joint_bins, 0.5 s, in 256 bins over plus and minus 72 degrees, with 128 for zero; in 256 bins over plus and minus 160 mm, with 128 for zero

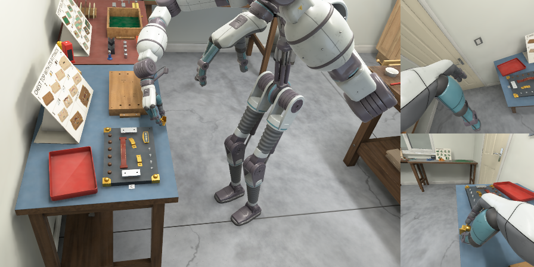R joints 70 52 -92 100 104 -30 -10, 566 -86 854, -32 36 -87, 70 71 4, 15, tips 22 32 153, 23 80 155, 9 55 79. L joints 90 65 -42 103 73 -98 29, 646 428 1415, 0 0 -100, -100 0 0, 119, tips 21 14 152, 30 -130 154, 6 -130 154. Torso joints 555. Base. Camera 1181 1108 1906, -45 -63 -64, -86 51 10

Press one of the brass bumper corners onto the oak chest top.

144 139 117 146 87 127 166 0 129 132 127 129 123 126 128 129 127 128 128 128 128 128 128 128 255 128 128 128 128 128 128 128 128 128 128 128 128 128
